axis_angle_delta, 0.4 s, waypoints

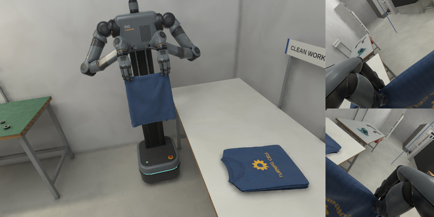R 437 -106 1241, 10 1 -99, 99 0 10, 3, tips 17 34 124, 24 53 126, 6 53 125, -13 48 121. L 442 96 1241, 11 0 -99, -99 1 -11, 5, tips 16 -32 124, 24 -53 126, 6 -54 125, -13 -50 122. Base. Camera 1557 -63 1655, -86 10 -51, 18 98 -11

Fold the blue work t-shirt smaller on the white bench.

right position: 0.0 0.0 0.0; rotation: -0.32 -0.95 -0.02 0.1; gripper: 0.0; thumb: 0.3 2.1 -0.7; index: -0.1 -1.3 -0.6; middle: 0.0 -0.6 -0.3; ring: 0.1 -0.1 0.0
left position: 0.0 0.0 0.0; gripper: 0.0; thumb: 0.3 -2.2 -0.8; index: -0.1 1.3 -0.5; middle: 0.0 0.7 -0.4; ring: 0.1 0.2 -0.2
base: 0.0 0.0 -10.6
